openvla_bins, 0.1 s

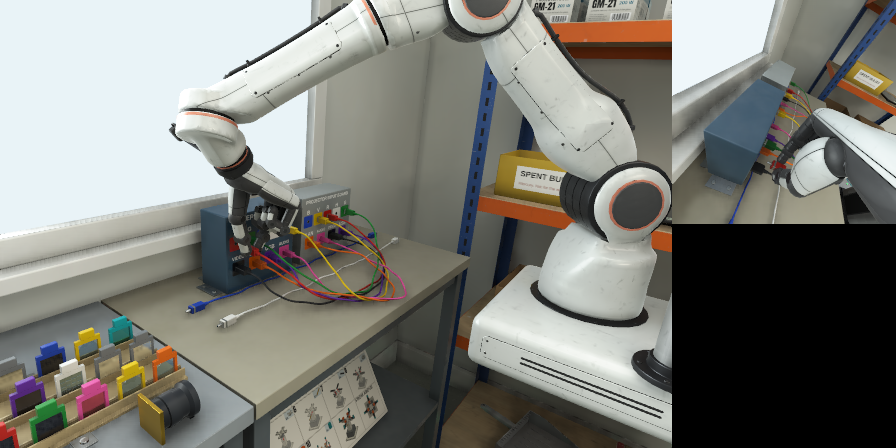R -163 40 869, -19 89 41, 68 -18 71, 0, tips 21 51 177, 23 81 178, 9 64 89, -15 61 79, -31 60 72. Base. Camera 427, 6 -95 -30

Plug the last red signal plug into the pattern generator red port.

125 127 131 128 128 128 0 128 128 128 128 128 128 128 128 128 128 128 128 128 128 128 128 128 128
